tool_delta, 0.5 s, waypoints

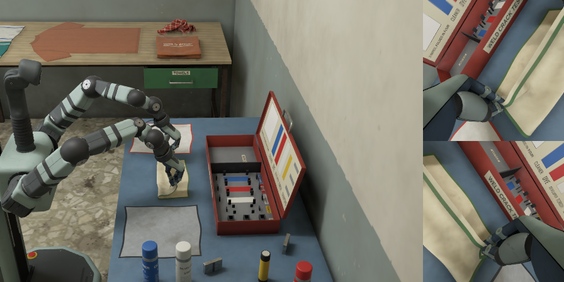R -114 1072 1490, -19 98 -3, 96 19 21, 0, tips 13 35 104, 19 43 106, 4 34 101, -10 38 103. L -138 1072 1698, -18 98 1, -98 -18 6, 0, tips 13 -38 104, 19 -45 106, 4 -39 103, -10 -38 102. Base. Camera 1132, 1 52 86, 100 -3 0

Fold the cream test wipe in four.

R495519518503499501500t505533480i496475486m501497497r500500500 L497483517497500500500t506468479i495525487m501507496r500499500 B500500500
